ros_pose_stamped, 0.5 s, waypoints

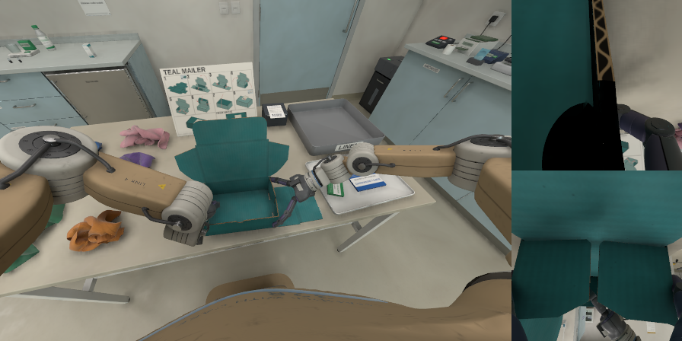R 375 -112 40, 2 79 -61, -100 3 0, 126, tips 0 -88 137, 0 81 141. L 414 105 28, 66 -1 -75, 5 100 3, 3, tips 0 11 144, 0 -9 144. Base. Head -10 50. Camera 97 -15 560, 63 -11 -77, -17 -99 0
right_pose: {position: {x: 0.3748, y: -0.1120, z: 0.0399}, orientation: {x: -0.626, y: 0.645, z: 0.306, w: 0.315}}
right_gripper: {position: 0.1261}
right_thumb: {thumb_x: 0.0000, thumb_y: -0.0877, thumb_z: 0.1371}
right_index: {index_x: 0.0000, index_y: 0.0810, index_z: 0.1411}
left_pose: {position: {x: 0.4143, y: 0.1048, z: 0.0284}, orientation: {x: 0.028, y: 0.936, z: 0.005, w: 0.352}}
left_gripper: {position: 0.0033}
left_thumb: {thumb_x: 0.0000, thumb_y: 0.0106, thumb_z: 0.1437}
left_index: {index_x: 0.0000, index_y: -0.0092, index_z: 0.1437}
base: {forward: 0.0000, left: 0.0000, turn_left: 0.000}
head: {pan: -0.173, tilt: 0.874}

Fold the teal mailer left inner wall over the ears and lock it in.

right_pose: {position: {x: 0.3720, y: -0.1124, z: 0.0348}, orientation: {x: -0.626, y: 0.645, z: 0.309, w: 0.311}}
right_thumb: {thumb_x: 0.0000, thumb_y: -0.0850, thumb_z: 0.1392}
right_index: {index_x: 0.0000, index_y: 0.0771, index_z: 0.1431}
left_pose: {position: {x: 0.4137, y: 0.1049, z: 0.0123}, orientation: {x: 0.028, y: 0.929, z: 0.004, w: 0.370}}
left_gripper: {position: 0.0000}
left_thumb: {thumb_x: 0.0000, thumb_y: 0.0071, thumb_z: 0.1427}
left_index: {index_x: 0.0000, index_y: -0.0032, index_z: 0.1427}
base: {forward: 0.0001, left: 0.0001, turn_left: 0.000}
